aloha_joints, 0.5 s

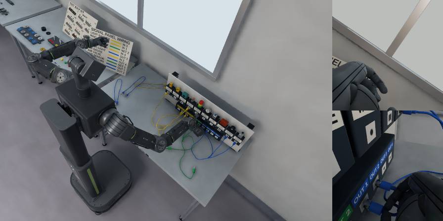R joints 32 30 -18 59 1 -58 113, 640 -449 51, 58 15 -80, 2 -98 -17, 0, tips 14 31 90, 16 45 92, 6 38 53, -8 35 49, -18 35 44. L joints -47 73 49 113 100 -19 60, 504 400 389, 55 -79 -26, -82 -57 0, 14, tips 14 -21 90, 14 -58 91, 5 -37 62, -9 -33 56, -18 -33 50. Torso joints 800. Base. Camera -280 -700 1390, 51 33 -79, 67 -74 13
[-0.813, 1.278, 0.859, 1.981, 1.745, -0.330, 1.051, 0.17, 0.014, -0.021, 0.090, 0.014, -0.058, 0.091, 0.005, -0.037, 0.062, -0.009, -0.033, 0.056, -0.018, -0.033, 0.050, 0.552, 0.518, -0.306, 1.032, 0.024, -1.006, 1.970, 0.00, 0.014, 0.031, 0.090, 0.016, 0.045, 0.092, 0.006, 0.038, 0.053, -0.008, 0.035, 0.049, -0.018, 0.035, 0.044, 0.800, 0.000, 0.000, 0.000]

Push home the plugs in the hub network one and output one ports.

[-0.812, 1.288, 0.850, 1.973, 1.750, -0.323, 1.050, 0.17, 0.014, -0.021, 0.091, 0.014, -0.058, 0.091, 0.005, -0.037, 0.063, -0.009, -0.033, 0.056, -0.018, -0.033, 0.050, 0.592, 0.499, -0.315, 0.971, 0.015, -0.984, 1.963, 0.00, 0.016, 0.040, 0.085, 0.018, 0.034, 0.086, 0.006, 0.038, 0.052, -0.009, 0.036, 0.047, -0.018, 0.036, 0.043, 0.800, 0.000, 0.000, -0.001]
